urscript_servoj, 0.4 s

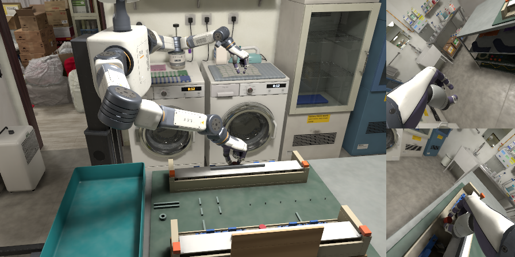R joints 89 67 -115 109 58 -29 30, 537 -282 59, 5 -1 -100, 87 49 4, 6, tips 15 33 124, 15 62 125, 6 45 62, -10 43 55, -22 42 51. L joints 34 70 -23 110 69 -65 10, 552 370 214, 11 1 -99, -94 31 -11, 7, tips 15 -31 124, 15 -62 125, 6 -43 74, -10 -40 66, -22 -39 59. Torso joints 777. Camera 522 -1235 717, -13 87 -47, 99 14 -1
servoj([1.5488, 1.1681, -2.0075, 1.8948, 1.0125, -0.5075, 0.5297]) # right
rq_move(240) # right
set_thumb([0.015, 0.033, 0.124]) # right
set_index([0.015, 0.062, 0.125]) # right
set_middle([0.006, 0.045, 0.062]) # right
set_ring([-0.010, 0.043, 0.055]) # right
set_little([-0.022, 0.042, 0.051]) # right
servoj([0.5981, 1.2159, -0.4011, 1.9192, 1.1960, -1.1409, 0.1701]) # left
rq_move(237) # left
set_thumb([0.015, -0.031, 0.124]) # left
set_index([0.015, -0.062, 0.125]) # left
set_middle([0.006, -0.043, 0.074]) # left
set_ring([-0.010, -0.040, 0.066]) # left
set_little([-0.022, -0.039, 0.059]) # left
set_torso([0.777])

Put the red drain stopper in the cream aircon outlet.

servoj([1.5224, 1.1596, -2.0043, 1.8806, 0.9848, -0.4905, 0.5471]) # right
rq_move(255) # right
set_thumb([0.017, 0.046, 0.120]) # right
set_index([0.018, 0.049, 0.122]) # right
set_ring([-0.010, 0.044, 0.055]) # right
set_middle([0.006, -0.044, 0.074]) # left
set_ring([-0.010, -0.040, 0.067]) # left
set_little([-0.021, -0.039, 0.059]) # left
